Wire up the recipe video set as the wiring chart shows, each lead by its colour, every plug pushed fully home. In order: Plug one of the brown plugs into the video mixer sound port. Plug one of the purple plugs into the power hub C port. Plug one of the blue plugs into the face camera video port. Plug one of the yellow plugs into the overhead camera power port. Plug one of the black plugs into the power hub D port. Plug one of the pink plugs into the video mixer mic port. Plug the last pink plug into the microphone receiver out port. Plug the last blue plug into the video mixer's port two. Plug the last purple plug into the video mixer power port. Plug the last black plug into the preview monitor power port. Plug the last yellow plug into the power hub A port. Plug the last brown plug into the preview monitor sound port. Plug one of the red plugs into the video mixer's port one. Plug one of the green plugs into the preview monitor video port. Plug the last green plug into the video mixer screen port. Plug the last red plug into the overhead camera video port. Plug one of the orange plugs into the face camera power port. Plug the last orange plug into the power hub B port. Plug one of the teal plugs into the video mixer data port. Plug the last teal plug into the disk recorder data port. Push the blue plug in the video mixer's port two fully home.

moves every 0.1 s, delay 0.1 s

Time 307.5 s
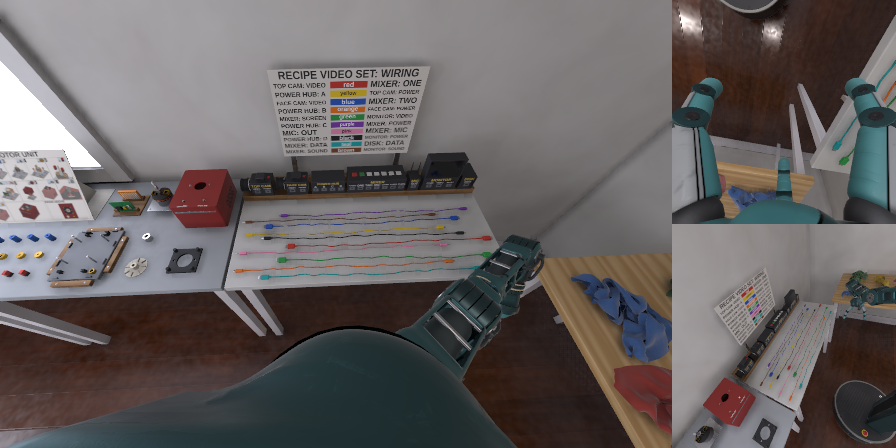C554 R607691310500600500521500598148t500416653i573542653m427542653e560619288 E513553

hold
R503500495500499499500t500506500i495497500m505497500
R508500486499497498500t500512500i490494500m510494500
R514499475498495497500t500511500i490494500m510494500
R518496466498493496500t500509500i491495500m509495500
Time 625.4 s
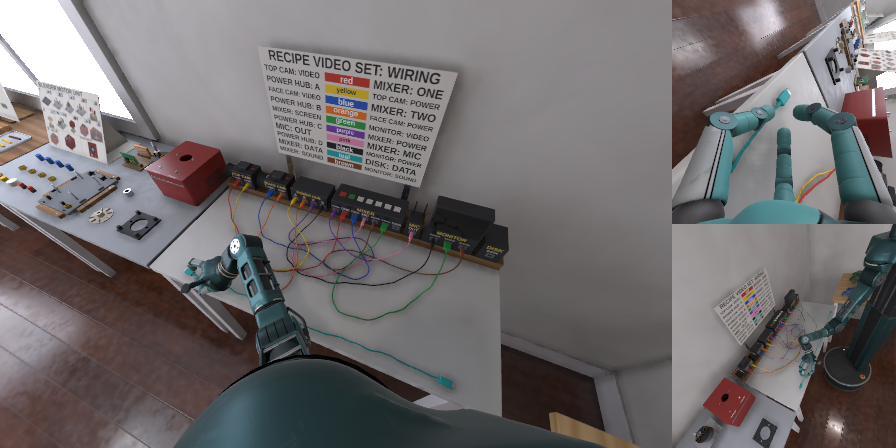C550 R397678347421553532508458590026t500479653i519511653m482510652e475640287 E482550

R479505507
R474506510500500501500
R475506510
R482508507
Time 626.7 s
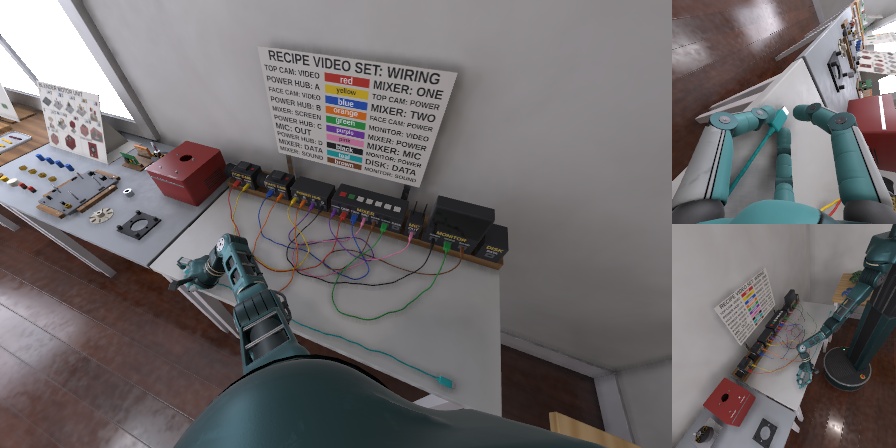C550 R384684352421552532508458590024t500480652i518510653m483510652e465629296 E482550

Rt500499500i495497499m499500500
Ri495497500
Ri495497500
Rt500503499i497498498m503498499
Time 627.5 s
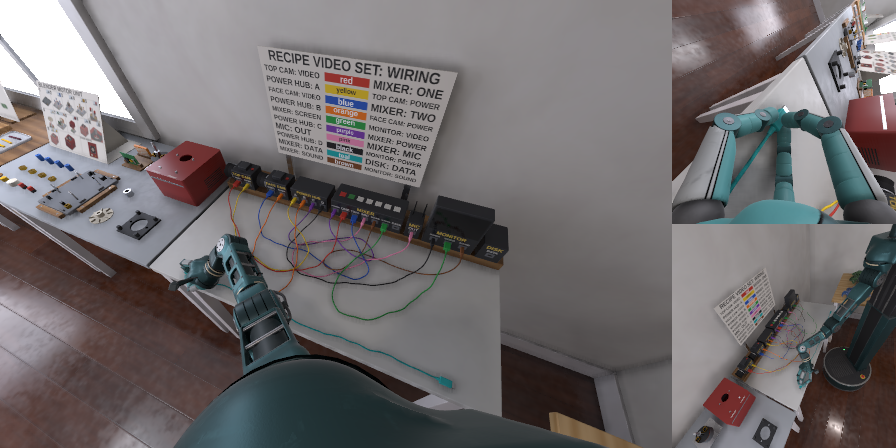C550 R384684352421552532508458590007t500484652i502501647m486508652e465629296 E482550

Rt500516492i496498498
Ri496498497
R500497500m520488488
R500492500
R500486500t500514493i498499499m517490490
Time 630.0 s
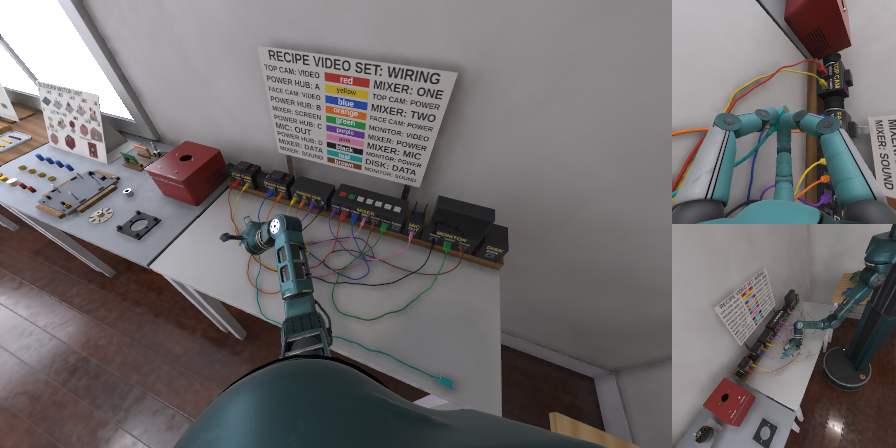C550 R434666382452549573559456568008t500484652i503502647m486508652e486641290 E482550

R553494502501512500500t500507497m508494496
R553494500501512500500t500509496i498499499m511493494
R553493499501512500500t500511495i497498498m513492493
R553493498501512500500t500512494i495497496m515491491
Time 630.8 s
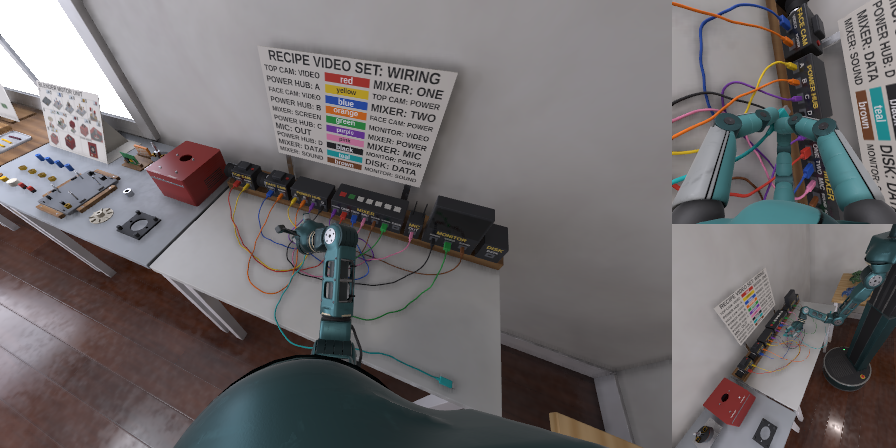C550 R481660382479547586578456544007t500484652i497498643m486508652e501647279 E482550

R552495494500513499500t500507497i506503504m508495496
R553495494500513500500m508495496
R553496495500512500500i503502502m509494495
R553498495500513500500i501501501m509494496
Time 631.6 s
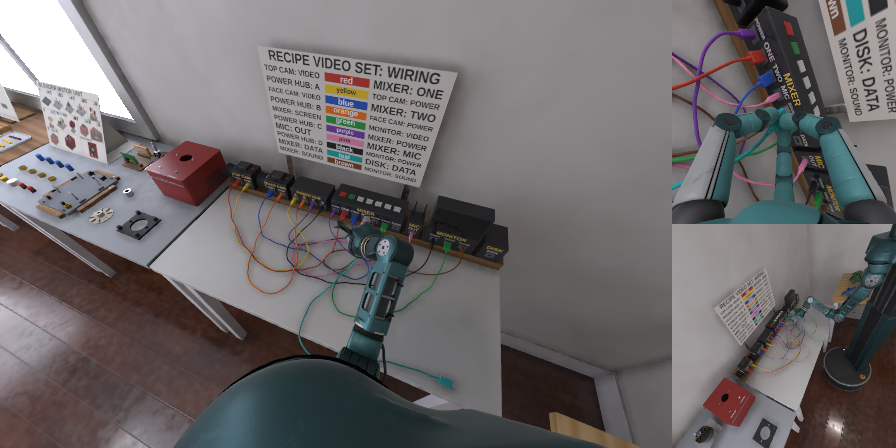C550 R527658378512548587589456512008t500484652i503501647m485508652e511649274 E482550

R542517500498514500500
R533519502499512500500t500508496i499499499m510494495
R522517503499509501500t500510495i497498498m512492493
R513514502499506501500t500512495i495497497m514491492
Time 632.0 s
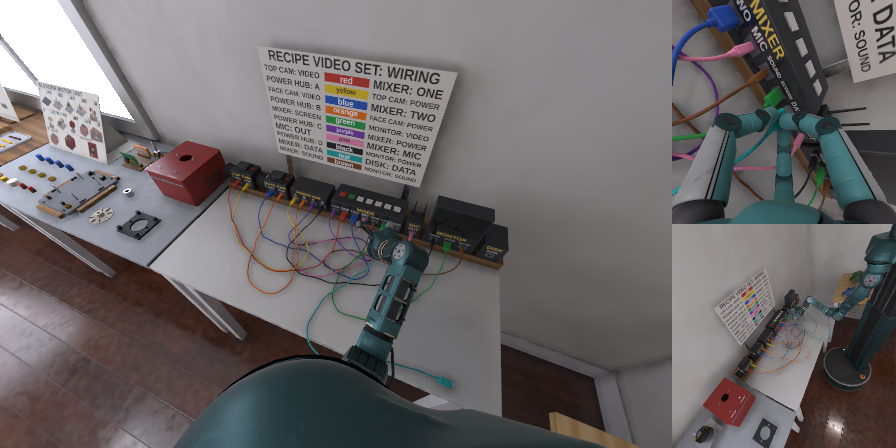C550 R545665378528550582590457496007t500484652i502501647m486508652e514648274 E482550

R506509501499503500500t500509496i498499499m512492494
R503505500499502500500t500507497i503502502m508494496
Rm509494496
hold
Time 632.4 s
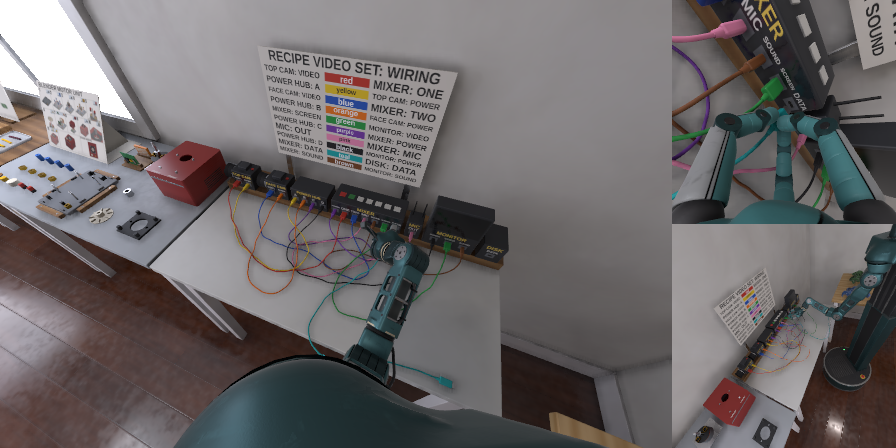C550 R548669379531551580590457492006t500484652i501500646m485508652e515648275 E482550

R500500501m509494495
hold
hold
hold
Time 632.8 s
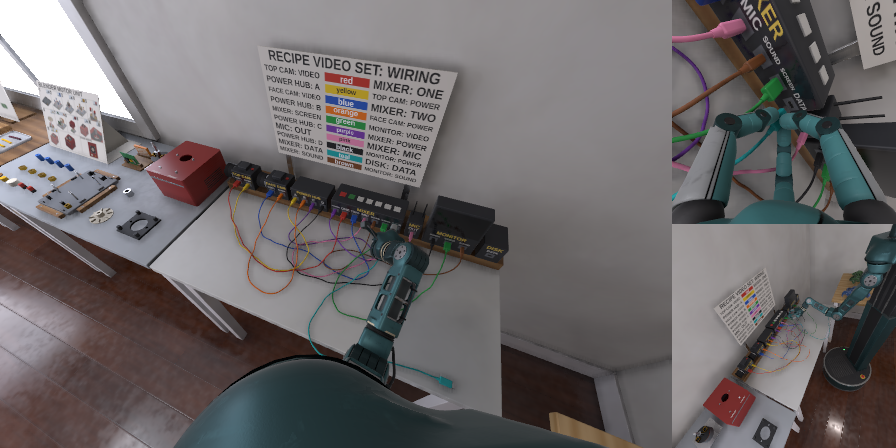C550 R548669379531551580590457492008t500484652i503502648m485508652e515648275 E482550

R501500501499500500500
R502499502497500501500
R503499504496499502500
R504499505496499502500
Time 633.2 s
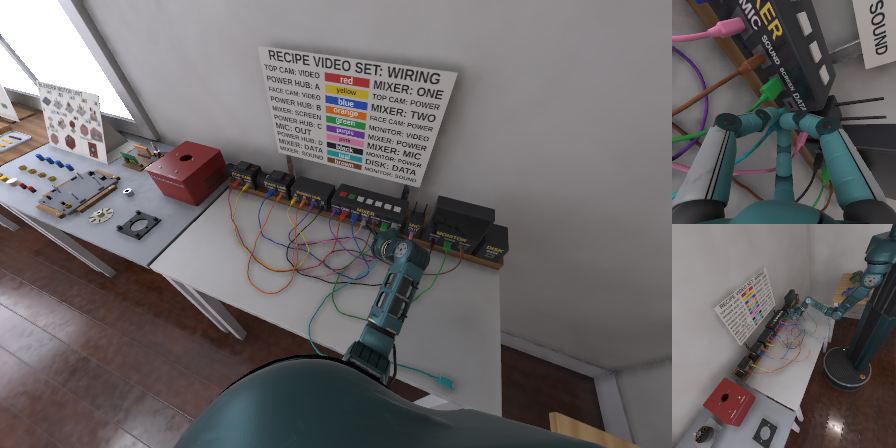C550 R548669380531554579590458494008t500484652i503502648m485508652e516647276 E482550

R503500504496499501500
R502500504
R501500504
R502500504
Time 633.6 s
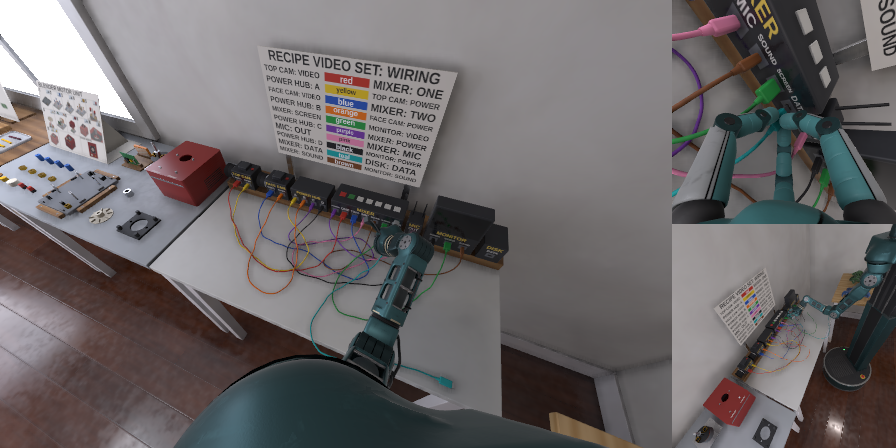C550 R549669382529558577591459497008t500484652i503502648m485508652e518645280 E482550

R502500504
R502499505
R502500505t500509496i498499498m511493494
R502500505t500510495i496497497m513492493
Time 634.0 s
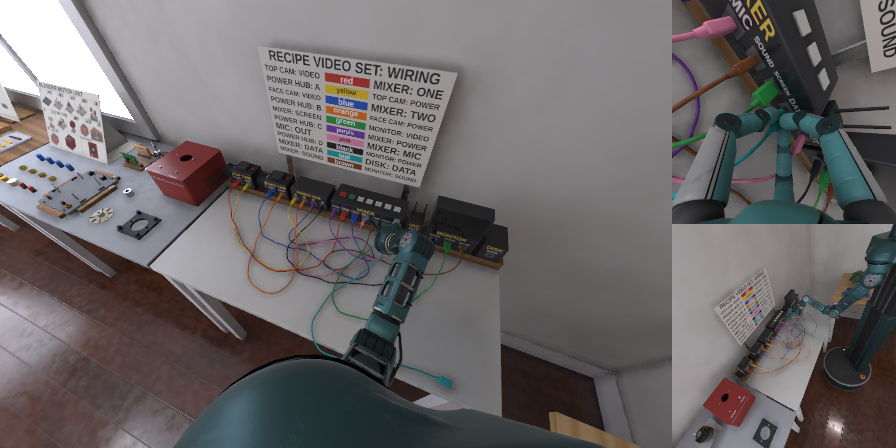C550 R550669383529558576591459497008t500484652i503502648m486508652e519644282 E482550

R502500505t500512494i494497496m515491492
R503500506t500514493i494496496m517490490
R503500506t500515493i494497496m519489489
R503500507t500516492i495497497m520488488
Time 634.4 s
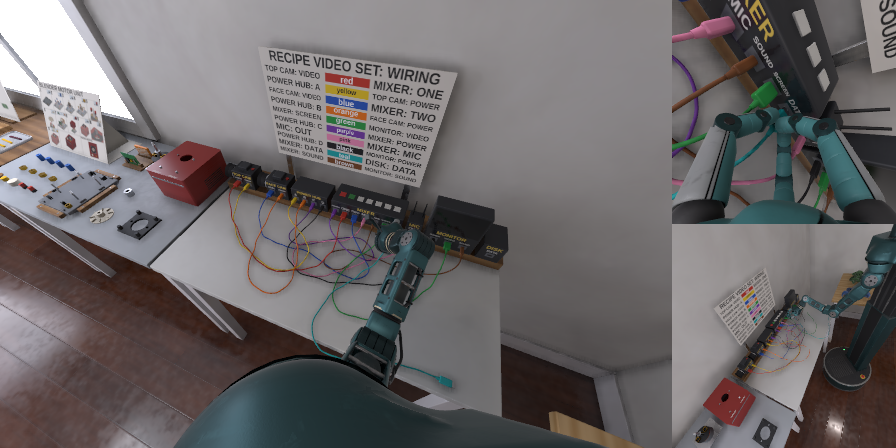C550 R550669384529558576591459497007t500484652i497498644m486508651e519643283 E482550

R503500507
R503500507i496498497
R503501508
R504501508
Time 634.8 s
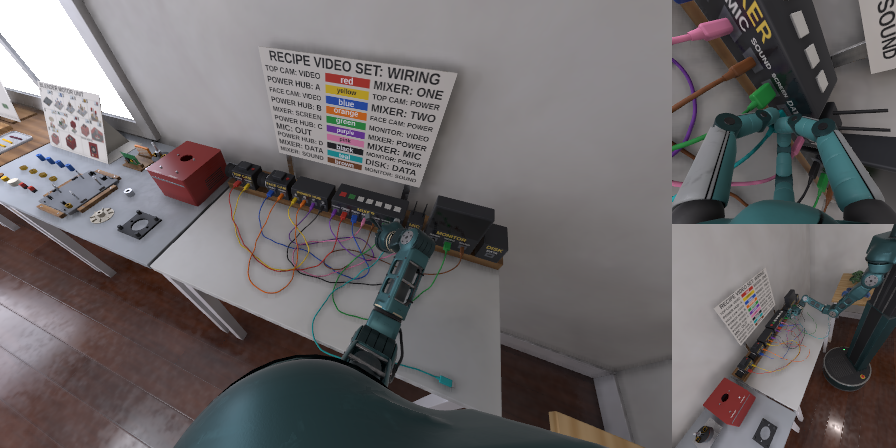C550 R551669385529558576591459497007t500484652i497498644m486508651e520643284 E482550

R504501509
R504501510
R504501510
hold
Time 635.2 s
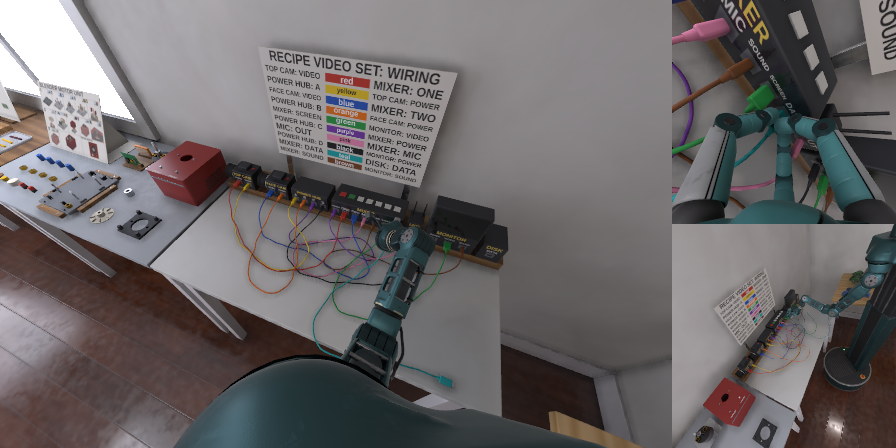C550 R551669385529558576591459497007t500485652i497498643m486508651e520642285 E482550

R504500509
R504500510
hold
hold
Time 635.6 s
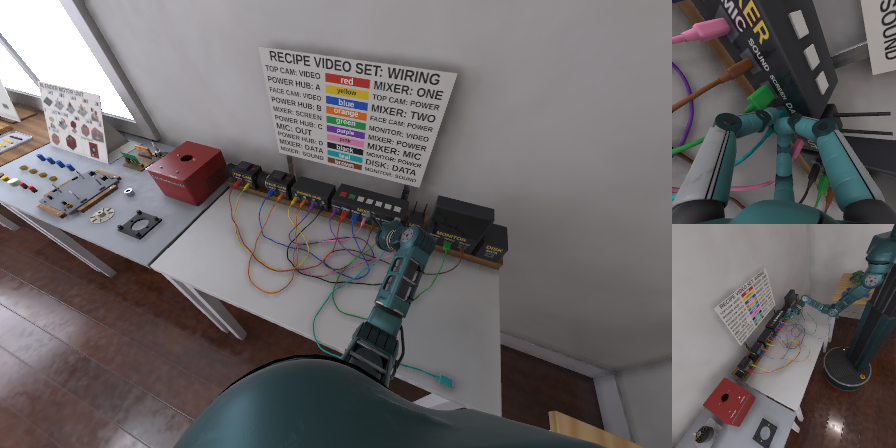C550 R551669386528559576591459497007t500485652i497498643m486508651e521642286 E482550

R502500504
R500500499t500512494i497499498m515491491
R500501498t500504498i499500499m505497497
Rt500499500i501500500m499500500
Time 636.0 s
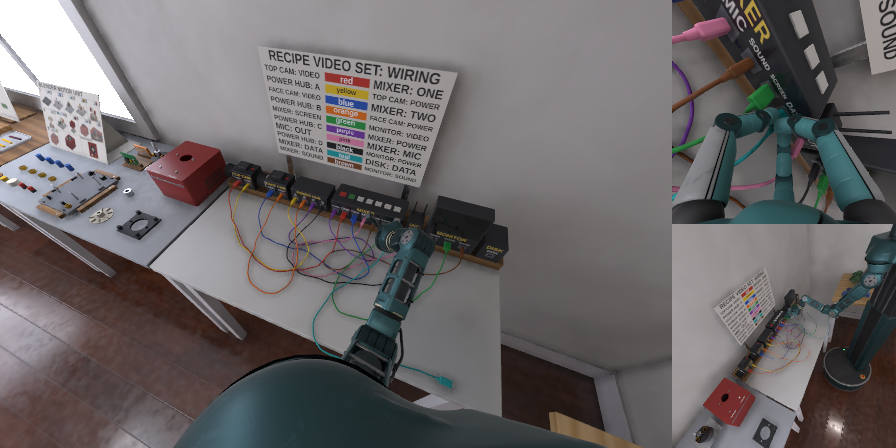C550 R551669384529558576591459497008t500484652i496498643m486508651e520643283 E482550

R501500498t500499500i502501500
R500499498
R499498497
R498495495t500501499
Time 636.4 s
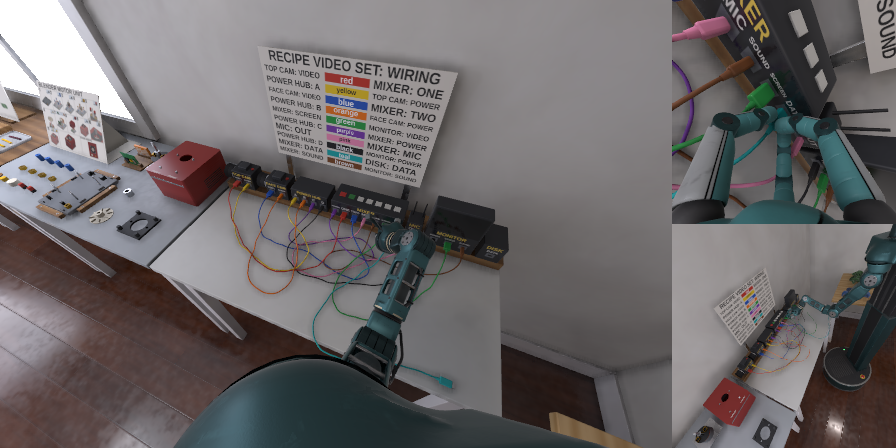C550 R551669384529557577591459497009t500482652i498499643m484509652e519643282 E482550

R497490491
R496485489t500499499i502501501m498501500
R495480488t500498500i509505504m499501500
R495479486500501500500t500497501i514508507m498501501
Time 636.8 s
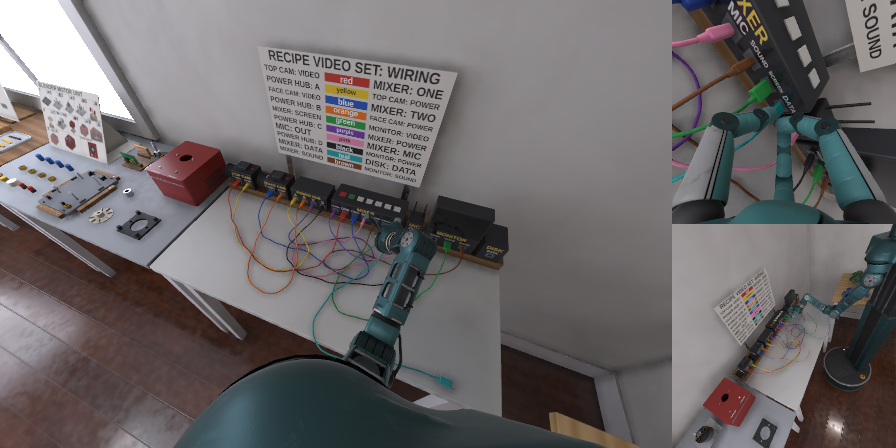C550 R549664380529557577591459497009t500482651i499499643m484509651e519644281 E482550

R497488482500506500500i515509507m498501501
R500498478500511500500t500498501i512507506
R501504472500514500500
R501504467500517499500i504502502
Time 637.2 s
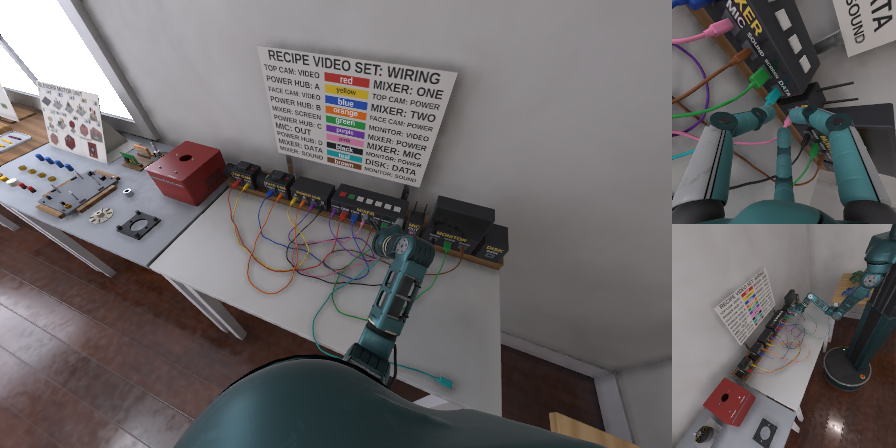C550 R549660371537558573590459487023t500479652i515509651m482510652e516647275 E482550

R501505464499518499500i502501501
R502505464499519499500i502501500
R502505465500519499500
R501505464500519499500
